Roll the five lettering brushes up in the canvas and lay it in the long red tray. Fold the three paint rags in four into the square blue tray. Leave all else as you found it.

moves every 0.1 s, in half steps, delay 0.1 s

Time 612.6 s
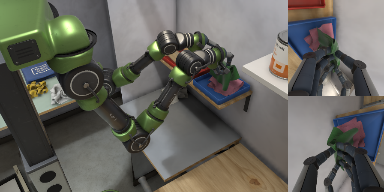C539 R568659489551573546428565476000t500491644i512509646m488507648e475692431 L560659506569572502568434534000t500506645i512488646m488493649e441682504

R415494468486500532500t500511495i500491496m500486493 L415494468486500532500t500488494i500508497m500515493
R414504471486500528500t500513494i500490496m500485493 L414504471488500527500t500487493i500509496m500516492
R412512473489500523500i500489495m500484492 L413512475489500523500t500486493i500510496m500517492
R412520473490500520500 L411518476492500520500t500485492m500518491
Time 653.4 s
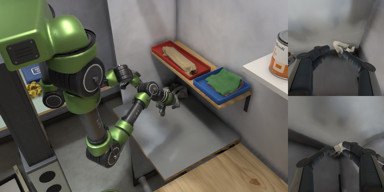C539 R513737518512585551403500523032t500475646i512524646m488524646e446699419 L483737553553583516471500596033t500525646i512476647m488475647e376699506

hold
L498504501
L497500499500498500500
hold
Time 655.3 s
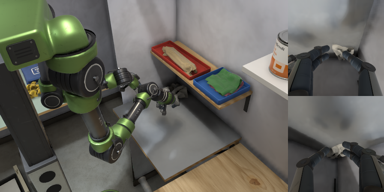C539 R513742526511587547401508510032t500475646i512524646m488524646e449699425 L480740552550586514480496598033t500525646i512476647m488475647e372698505

R496520556484466484500 L467502484505530513500
R496520556486466484500 L468500486505530513500
R496520556486466484500 L468500486503530514500
R496520556486466484500 L469500485505530513500
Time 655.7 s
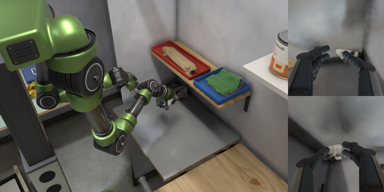C539 R513746536511591541402517487032t500475646i512524646m488524646e452697432 L474740549544589507499493600033t500525646i512476647m488475647e368698503

R496520556484464484500 L469502483505528513500
R496520556483464483500 L469502483505528513500
R498520556484466484500 L469502483505528513500
R498520556486466484500 L469502483503530514500
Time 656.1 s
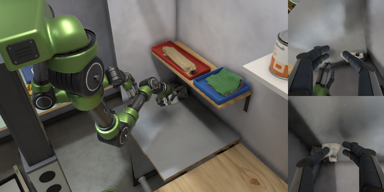C539 R512749544512593535408523469032t500475646i512524646m488524646e455695441 L470741547539592503513491599033t500525646i512476647m488475647e364697501

R497520558486466484500 L469502483503530514500
R497524558486468484500 L469500485505530513500
R498532556490474489500 L469502483505530513500
R500540553493484492500 L469502483505530513500
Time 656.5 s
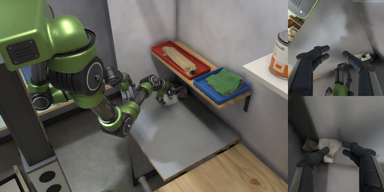C539 R512754554514595529417527451032t500475646i512524646m488524646e457691450 L465741545532595499530491595033t500525646i512476647m488475647e360695499

R500544549 L471502485505528513500
R501544544499496498500 L471500485505526513500
R502538535 L476500487504522511500
R500530525 L482500490503518508500
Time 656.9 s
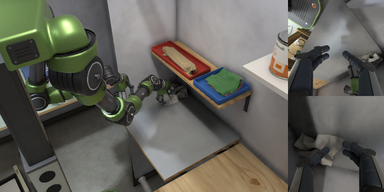C539 R512761562514595528419528448032t500475646i512524646m488524646e461685460 L460742543524597497544491589033t500525646i512476647m488475647e358695498

R499518515
hold
hold
hold
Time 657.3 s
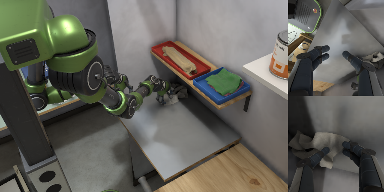C539 R512763564514595529420528448032t500475646i512524646m488524646e462683464 L459742542523597497549492587033t500525646i512476647m488475647e357694497

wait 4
R499500496
R499502496
R499504496 L499498496
R499504498
R499504498
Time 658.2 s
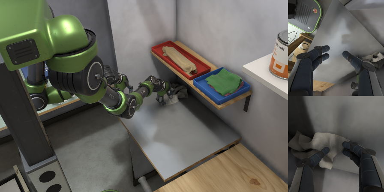C539 R512764564514595529419528448032t500475646i512524646m488524646e462683464 L459742542523597497549492587033t500525646i512476647m488475647e357694497

R501506491i500501501
R502504480
R503502467500502500500i500502501
R504502452i500504501
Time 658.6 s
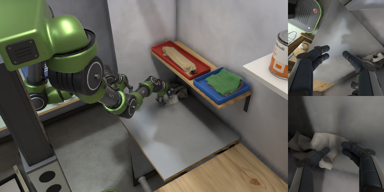C539 R512764563514595529419528448031t500475646i512521646m488524646e461684462 L459742542523597497549492587033t500525646i512476647m488475647e357694497

R503502442501502502500i500505502
R504502437501502502500i500506502
R503504435
R503504435499502503500i500507502
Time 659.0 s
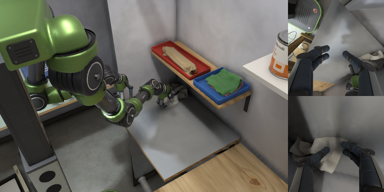C539 R513764555514595529419527449031t500475646i512522646m488524646e459689453 L459742542523597497549492587033t500525646i512476647m488475647e357694497

R503504435
R503504435499502503500i500507502
R503504435i500508502
R503506435498504501500i500508502
